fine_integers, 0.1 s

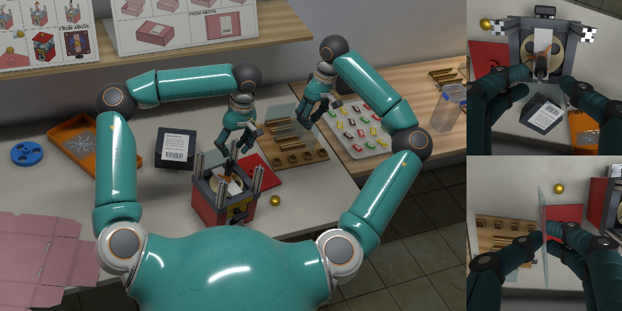R 535 -228 293, -3 6 -100, -52 85 7, 0, tips 0 -8 145, 12 7 146, -12 7 147. L 425 -20 280, 1 0 -100, -53 85 -1, 31, tips 0 24 145, 12 -23 146, -12 -23 147. Base. Camera -631 142 1318, 70 -11 -70, -3 -99 12
53474,-22847,29313,8396,-30078,-1027,0,0,-770,14515,1151,720,14623,-1152,684,14669,42522,-2042,28047,-8665,30070,-58,3070,0,2443,14533,1151,-2328,14647,-1152,-2346,14694,0,0,0

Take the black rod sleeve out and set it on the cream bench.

53464,-22802,29332,8397,-30080,-1030,0,0,713,13704,1151,-409,14086,-1152,-567,14156,42199,-2555,28047,-8323,30252,-65,3099,0,2499,14528,1151,-2303,14641,-1152,-2358,14688,4,-19,-1
